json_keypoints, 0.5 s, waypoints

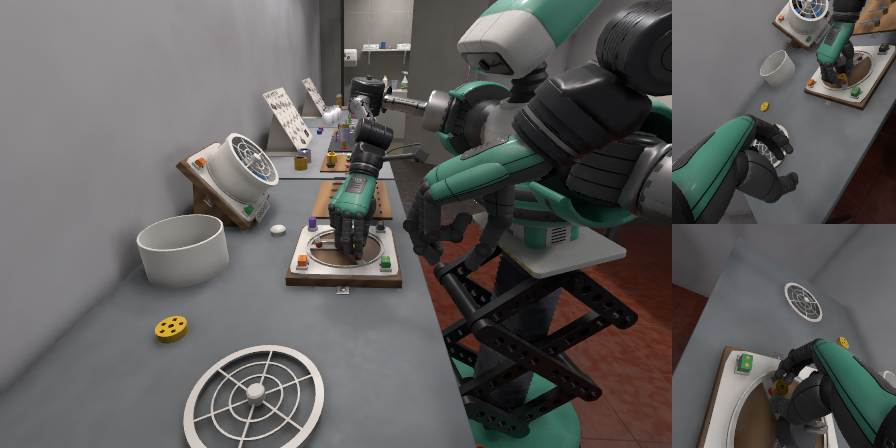R 419 79 907, 0 0 -100, 53 85 0, 20, tips 15 30 124, 24 65 125, 6 65 125, -10 40 64, -21 39 58. L 365 357 1048, 0 -1 -100, -82 58 0, 24, tips 15 -27 124, 24 -67 125, 6 -66 125, -10 -41 66, -21 -39 60. Camera 523 656 1237, -9 -90 -43, -99 11 -1
{"right": {"points": [419.6, 78.7, 1027.2, 408.6, 61.5, 907.3, 429.9, 95.8, 907.2], "thumb": [14.9, 29.7, 124.2], "index": [24.1, 65.1, 125.2], "middle": [6.5, 65.0, 124.7], "ring": [-9.8, 40.3, 64.3], "little": [-21.3, 38.8, 57.9]}, "left": {"points": [365.9, 358.1, 1168.4, 347.5, 369.8, 1048.3, 383.4, 344.3, 1048.4], "thumb": [14.8, -27.4, 124.3], "index": [24.2, -66.7, 125.4], "middle": [6.2, -66.3, 125.3], "ring": [-9.9, -40.7, 65.5], "little": [-21.3, -39.1, 60.0]}}

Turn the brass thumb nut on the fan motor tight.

{"right": {"points": [420.2, 78.4, 1028.6, 417.3, 69.4, 908.5, 422.6, 88.7, 908.6], "thumb": [17.7, 55.7, 114.1], "index": [21.6, 52.1, 120.9], "middle": [5.3, 53.4, 119.7], "ring": [-9.8, 40.2, 62.8], "little": [-20.6, 39.8, 57.0]}, "left": {"points": [366.0, 357.9, 1168.3, 347.5, 369.8, 1048.2, 383.6, 344.1, 1048.3], "thumb": [14.9, -26.8, 124.3], "middle": [6.1, -66.7, 125.3], "little": [-21.3, -39.4, 59.7]}}
